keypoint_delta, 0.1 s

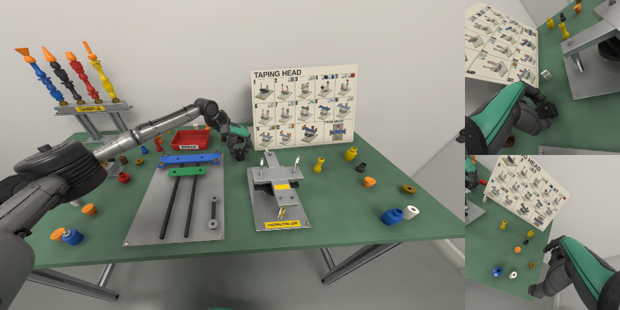R 448 188 207, 0 100 -1, 3 1 100, 53, tips 15 0 124, 15 93 125, 6 44 74, -10 40 66, -22 39 60. L 13 385 458, -2 100 -1, -91 -2 -41, 23, tips 15 -25 124, 24 -63 126, 7 -64 125, -10 -40 65, -21 -39 58. Base. Head 12 31. Camera 404, -2 65 76, 100 4 0

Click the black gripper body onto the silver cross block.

Ri500500500m500500500r500500500l500500500 L500500500514500507486500494t504465486i497519493m499515493r500500497l501499498
